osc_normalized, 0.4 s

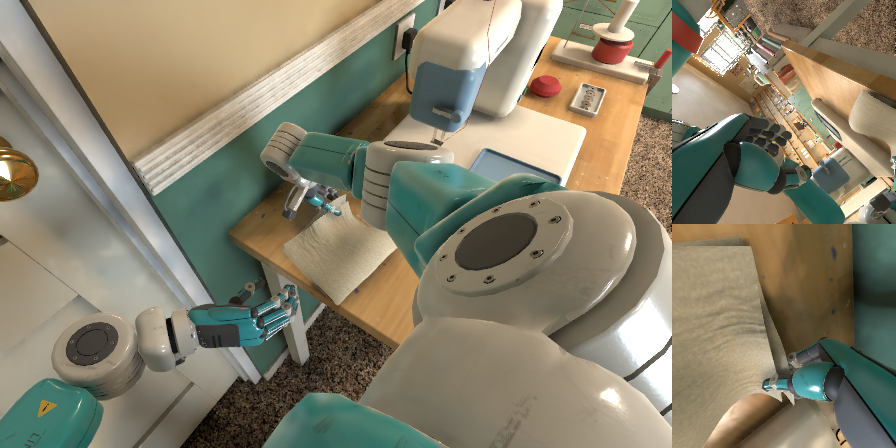R 309 -381 786, -68 -31 -67, 73 -19 -66, 0, tips 10 22 84, 16 32 82, 5 32 85, -9 31 81, -18 30 72. L 241 -169 899, 14 -96 -26, 99 14 0, 30, tips 10 -11 82, 14 -51 83, 3 -51 83, -8 -51 80, -18 -53 72. Head -55 52. Camera 82 -64 1253, 35 -50 -79, -82 -57 0

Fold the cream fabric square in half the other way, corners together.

[0.000, 0.000, 0.000, 0.000, 0.000, 0.000, 1.00, 0.000, 0.000, 0.000, 0.000, 0.000, 0.000, 0.000, 0.000, 0.000, -0.006, 0.038, 0.007, -0.004, 0.008, 0.000, 0.000, 0.000, 0.000, 0.000, 0.000, 0.000, 0.04, 0.000, 0.000, 0.000, 0.000, 0.000, 0.000, 0.000, 0.000, 0.000, 0.000, 0.000, 0.000, 0.000, 0.000, 0.000, 0.000, 0.000]
